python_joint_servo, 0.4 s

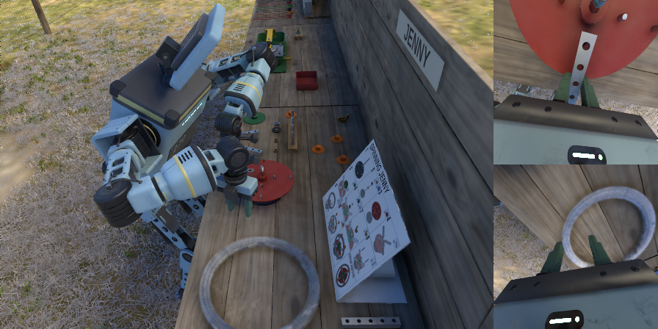R joints 135 61 -95 107 -78 99 -36, 469 -331 1045, 0 0 -100, 99 -12 0, 48. L joints 140 -1 -107 108 110 -67 117, 337 -72 955, -1 -1 -100, 26 -97 0, 20. Torso joints 412. Base. Camera 808 -1012 1811, -32 72 -62, 94 34 -8
right.servo_j([2.360, 1.069, -1.660, 1.872, -1.359, 1.719, -0.634])
right.gripper.move(0.048)
left.servo_j([2.446, -0.018, -1.862, 1.885, 1.911, -1.170, 2.036])
left.gripper.move(0.020)
torso.move(0.412)
base.move(0.000, 0.000, 0.000)

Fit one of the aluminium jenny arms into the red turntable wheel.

left.servo_j([2.415, -0.032, -1.894, 1.885, 1.869, -1.141, 2.053])
left.gripper.move(0.000)
